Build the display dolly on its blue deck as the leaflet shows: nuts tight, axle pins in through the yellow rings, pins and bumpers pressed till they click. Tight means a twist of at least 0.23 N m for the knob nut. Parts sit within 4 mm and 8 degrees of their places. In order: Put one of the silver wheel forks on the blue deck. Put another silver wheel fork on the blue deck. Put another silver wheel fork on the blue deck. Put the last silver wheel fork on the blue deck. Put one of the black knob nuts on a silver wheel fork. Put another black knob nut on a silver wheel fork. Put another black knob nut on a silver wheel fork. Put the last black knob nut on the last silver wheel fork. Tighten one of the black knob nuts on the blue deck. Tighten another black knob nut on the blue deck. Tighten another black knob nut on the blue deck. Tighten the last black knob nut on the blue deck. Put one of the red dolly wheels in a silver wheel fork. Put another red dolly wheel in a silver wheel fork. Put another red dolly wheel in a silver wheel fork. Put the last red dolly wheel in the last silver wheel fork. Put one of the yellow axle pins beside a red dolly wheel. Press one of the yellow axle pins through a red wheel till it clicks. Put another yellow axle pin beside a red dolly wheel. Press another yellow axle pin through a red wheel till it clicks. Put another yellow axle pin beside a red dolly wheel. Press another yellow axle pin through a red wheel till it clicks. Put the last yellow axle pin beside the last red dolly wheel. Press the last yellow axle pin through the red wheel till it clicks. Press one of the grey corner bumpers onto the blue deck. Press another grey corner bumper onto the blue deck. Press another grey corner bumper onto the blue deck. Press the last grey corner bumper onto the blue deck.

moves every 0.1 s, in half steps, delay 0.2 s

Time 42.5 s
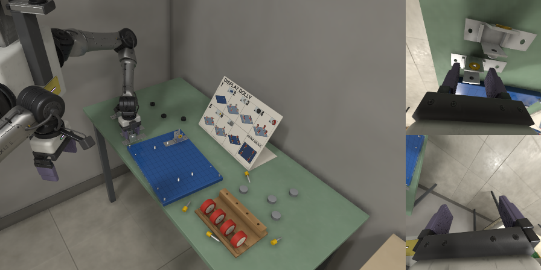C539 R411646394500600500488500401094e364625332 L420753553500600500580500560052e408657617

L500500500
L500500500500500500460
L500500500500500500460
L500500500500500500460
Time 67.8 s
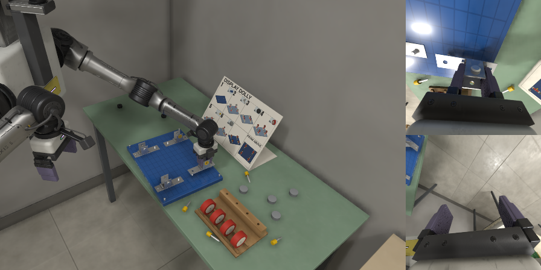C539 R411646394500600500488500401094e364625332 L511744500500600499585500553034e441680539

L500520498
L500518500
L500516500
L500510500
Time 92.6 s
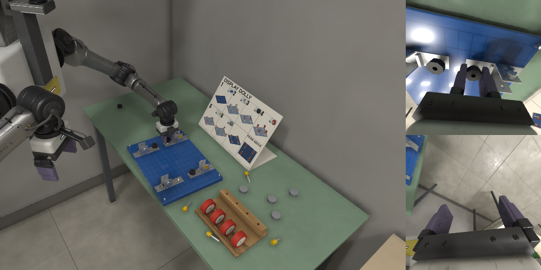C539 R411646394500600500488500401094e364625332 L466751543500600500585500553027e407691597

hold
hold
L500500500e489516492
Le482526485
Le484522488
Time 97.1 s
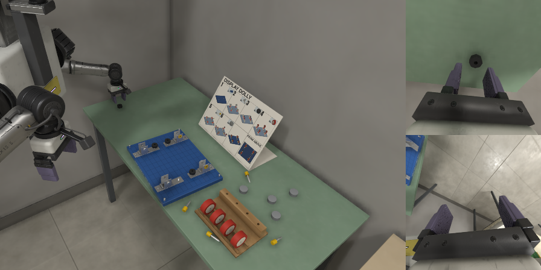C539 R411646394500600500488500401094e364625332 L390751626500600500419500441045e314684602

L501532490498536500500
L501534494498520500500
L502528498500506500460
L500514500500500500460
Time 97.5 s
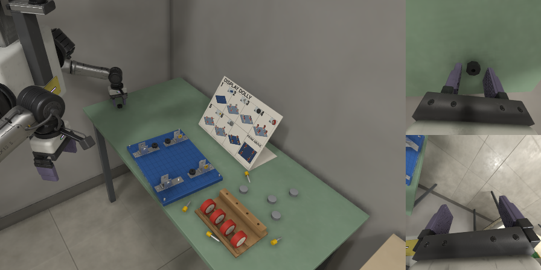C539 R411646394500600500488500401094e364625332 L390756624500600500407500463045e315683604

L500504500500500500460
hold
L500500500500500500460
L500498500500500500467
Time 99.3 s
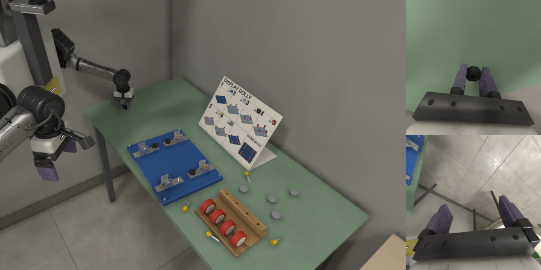C539 R411646394500600500488500401094e364625332 L406746601500600501401500511027e327680613

L572490393498564500500
L572490393500564500500
L574492391500566500500
L574492391498566500500
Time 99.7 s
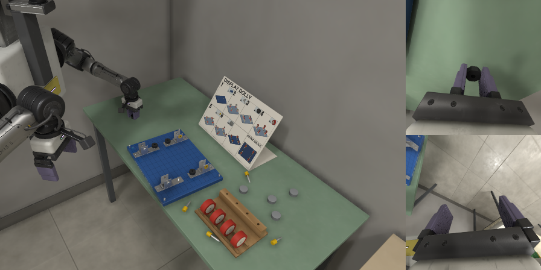C539 R411646394500600500488500401094e365625332 L421744578500600500417500556027e350685617

L572490391498566502500
L572488391500564500500
L572490391500564500500
L572490391500564500500
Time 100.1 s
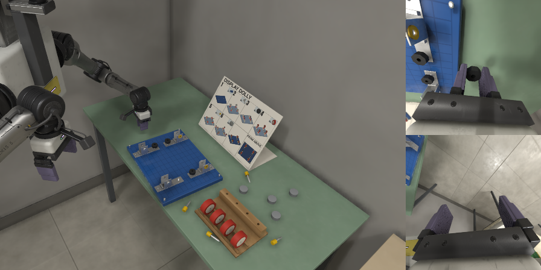C539 R411646394500600500488500401094e365625332 L436742554500600500454500589027e374696607

L572490393498564500500
L572490393498564500500
L570490393500564500500
L570488393500566500500
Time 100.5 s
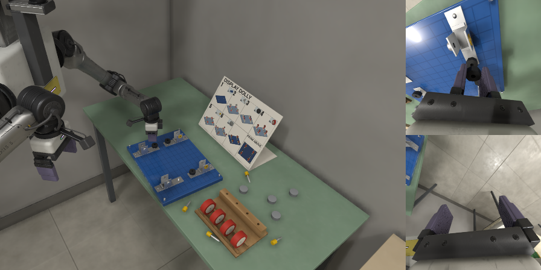C539 R411646394500600500488500401094e365625332 L453740528500600500506500600027e402703586

L572488391498566500500
L572490393498564498500
L569496395498564498500
L567506398500562500500
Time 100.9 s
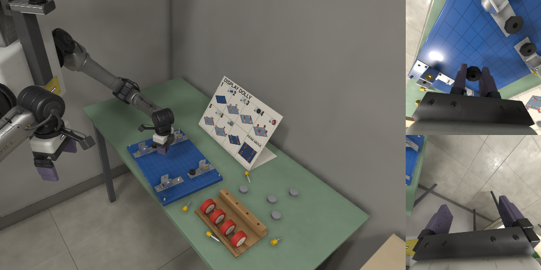C539 R411646394500600500488500401094e365625332 L467738508499600500547500588027e416701571

L554526417500550500500
L539544441498534498500
L518548472498518498500
L505538493
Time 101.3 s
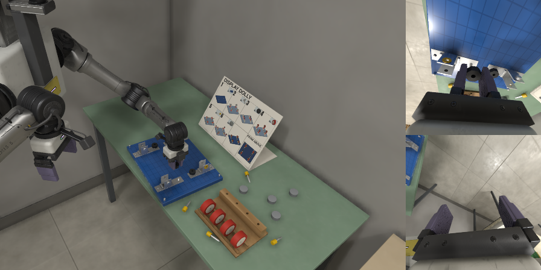C539 R412646394500600500488500401094e364625332 L481739486499600501580500560027e430694550

L500522502
hold
hold
hold
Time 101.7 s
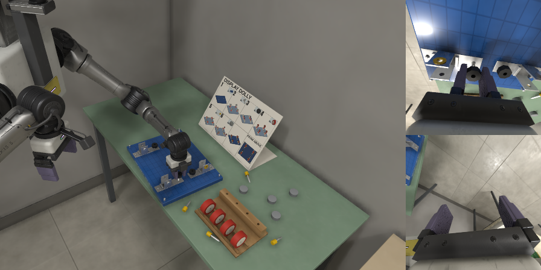C539 R411646394500600500488500401094e364625332 L483747483500600500585500553027e430695545

L498510500
L498518500
L500520500
L502518500
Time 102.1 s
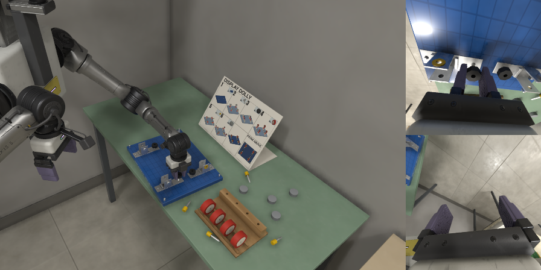C539 R411646394500600500488500401094e364625332 L483749483500600500585500553027e430695545

L500512500
hold
hold
L500500500500500500510
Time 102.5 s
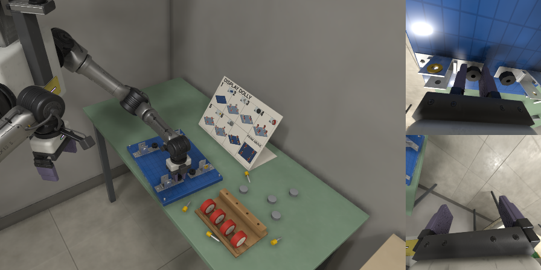C539 R411646394500600500488500401094e364625332 L483752483500600500585500553027e430696544

L500500500500500500509
hold
hold
L500494500
L500482500
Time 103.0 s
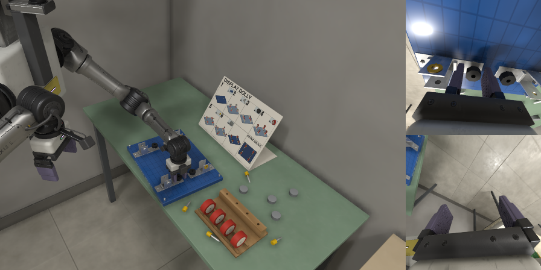C539 R411646394500600500488500401094e364625332 L483752483500600500585500553037e430696544

L500460500
L500434500
L502418502
L502414500
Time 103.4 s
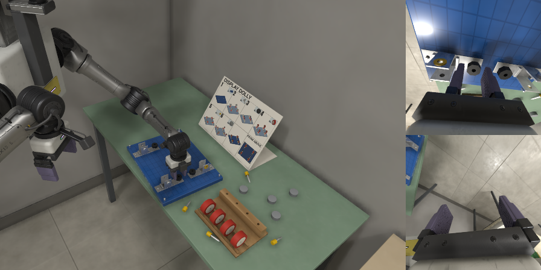C539 R411646394500600500488500401094e364625332 L483746483500600500585500553036e430695545

L500426500500500502500
L500450500
L500474500
hold
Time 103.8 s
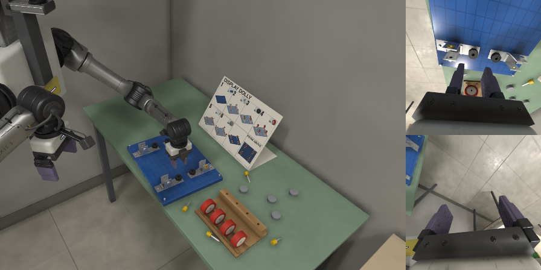C539 R412646394500600500488500401094e364625332 L483729483500600500585500553036e434691548

hold
hold
L500500500 B501500504
B504503514
B507507529
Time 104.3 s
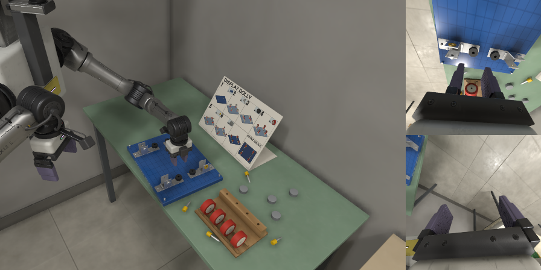C539 R411646394500600500488500401094e364625332 L483727483500600500585500553036e434690548

B511511543
B515514555
R502500500 B519515564
B521516570
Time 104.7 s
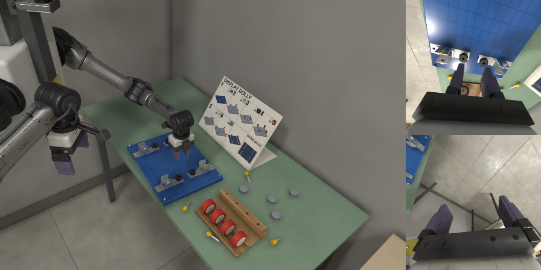C539 R421646401500600500496500400094e379625336 L486727496500600500580500559036e432689557

B522516573
B522514572
B521511567
B519509559
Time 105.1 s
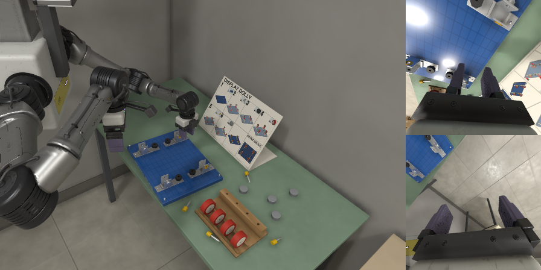C539 R446646425500600500516500401094e418625353 L490727531500600500567500575036e425689580

B516507548
B512504535
B507502521
hold
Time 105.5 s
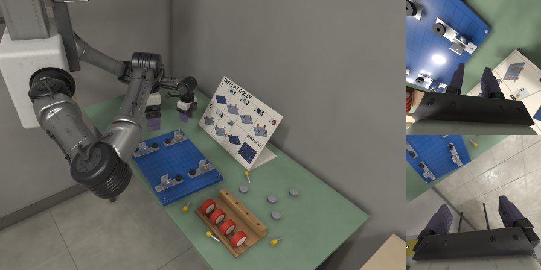C539 R465646450500600500535500406094e453625374 L488727562500600500551500586036e414689598

hold
hold
hold
hold
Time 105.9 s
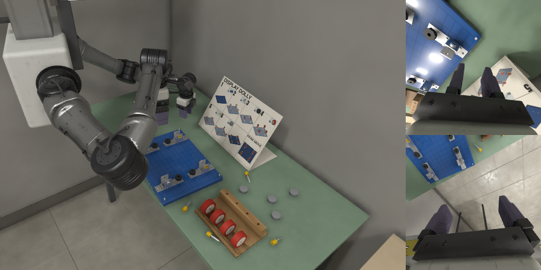C539 R467646453500600500537500407094e455625376 L487727566500600500549500587036e413689599

L500500500
hold
hold
hold
Le501494506
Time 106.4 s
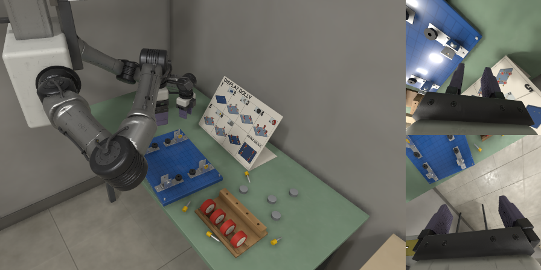C539 R467646453500600500537500407094e455625376 L487727565500600500549500587036e413689599

Le507476521
Le512460532
Le515452534
Le518450531
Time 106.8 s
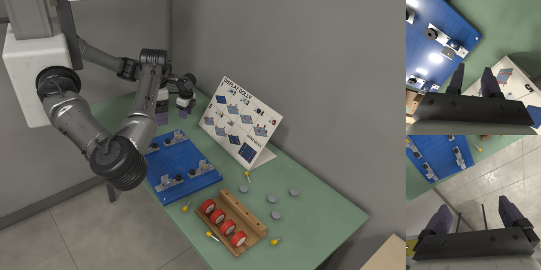C539 R467646453500600500537500407094e455625376 L487727565500600500549500587036e414687601

Le516450527
Le517448525
Le517448521
Le516452516
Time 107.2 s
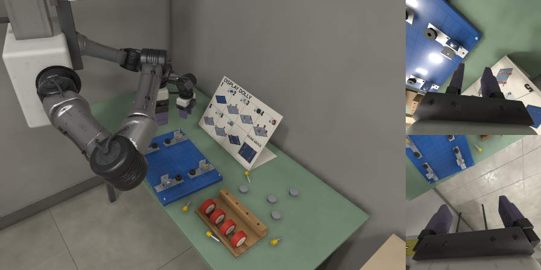C539 R467646453500600500537500407094e455625376 L487727565500600500549500587036e417677608

hold
hold
hold
hold
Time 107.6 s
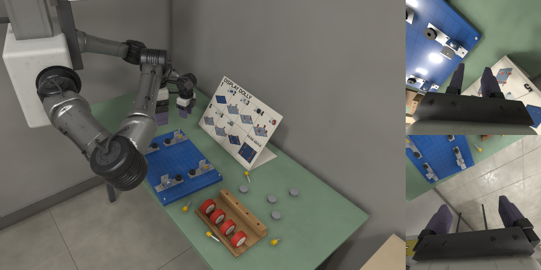C539 R467646453500600500537500407094e455625376 L487727566500600500549500587036e420668611

hold
R503510505500492500460 L493502493500490500504
R509526511500480500460 L482504483500474500500
R515548520500460500460 L466508471500452500500
R524568530500442500500 L453512459500430500500e484524502
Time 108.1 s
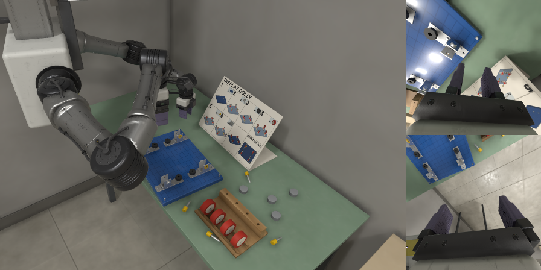C539 R467648454500600500541500409094e456626377 L486727564500600500544500590036e420669611

R531590541500428500460 L443514448500412500500
R536604545500416500465 L435516442500402500500
R538610548500410500500 L432518440500398500500
R538610548502408498500 L430518438500396500500
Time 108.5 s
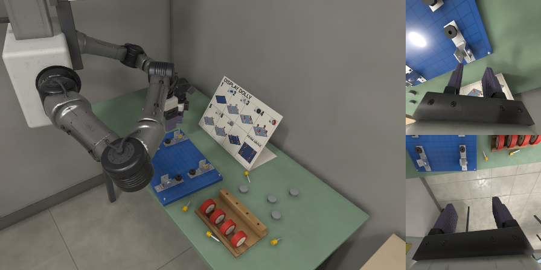C539 R472661459500600500572500430066e460630380 L477729556500600500500500600040e417674611

R537610550502408498500e534540543 L432518438500396500500e471558474
R539610550500410498500 L434522440500400500500e470560470
R539610550500410498500 L441534447500410502500e465562465
R538610548500408500500 L452546457500424502500e463558464
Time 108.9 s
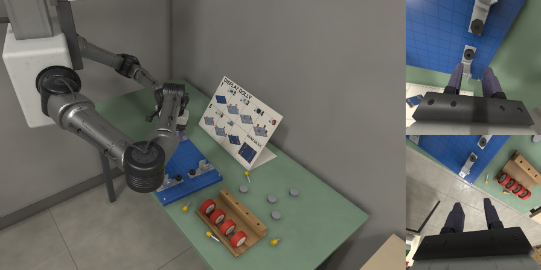C539 R480685470499600500600501491040e468640389 L462733543501600500431500572040e410686607

R540610548500408498500 L470546472500452500500e471540474
R539610550502410498500 L486538488500478500500
R539610550502412498500 L496522499
R538610546500416498500
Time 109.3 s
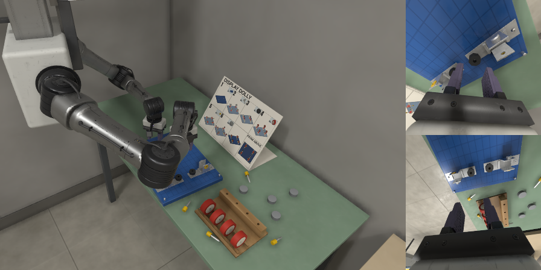C539 R490712481500600499578501562040e476652404 L452742534500600500403500524040e403699599

R531606537500430498500
R522596527502448498500
R514572516502468498500
R507548507500486500500
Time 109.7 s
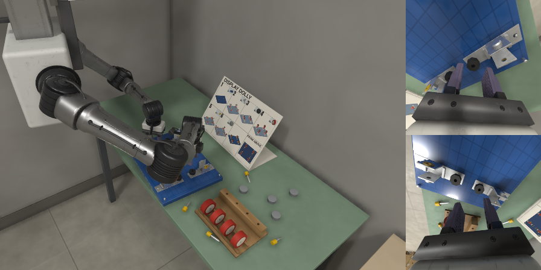C539 R496732490500600500537501593040e478660414 L451744534500600500403500523040e402699599

R504524503
hold
hold
hold
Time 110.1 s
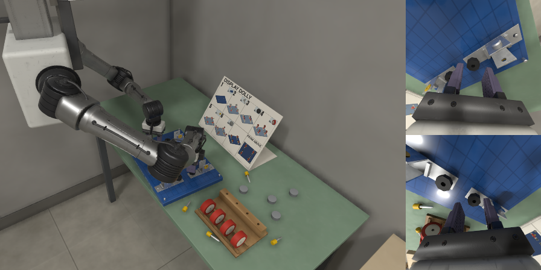C539 R498744492499600500522500597040e478665419 L451744534500600500403500523040e402699599

R502510500500502498500 L500510498
R504520501 L500520498
R502528500500502500500e501508510 L498528498
R502528500 L500528498
